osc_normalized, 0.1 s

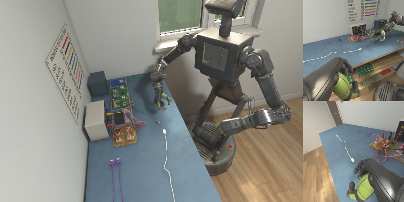R 401 -102 81, -21 70 -68, 98 17 -14, 15, tips 18 26 106, 18 68 108, 7 43 74, -10 40 66, -21 39 59. L 362 259 136, -29 -41 -86, -82 57 0, 15, tips 17 -26 107, 17 -68 108, 7 -44 74, -10 -40 66, -21 -39 60. Base. Camera 1031 528 898, -47 -60 -65, -74 67 -9

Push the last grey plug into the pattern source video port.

[0.098, -0.078, -0.061, -0.090, -0.047, -0.120, 0.69, 0.000, 0.000, 0.000, 0.000, 0.000, 0.000, 0.000, 0.000, 0.000, 0.000, 0.000, 0.000, 0.000, 0.000, 0.000, 0.000, 0.000, 0.000, 0.000, 0.000, 0.000, 0.67, 0.000, 0.000, 0.000, 0.000, 0.000, 0.000, 0.000, 0.000, 0.000, 0.000, 0.000, 0.000, 0.000, 0.000, 0.000, 0.000, 0.000, 0.000]
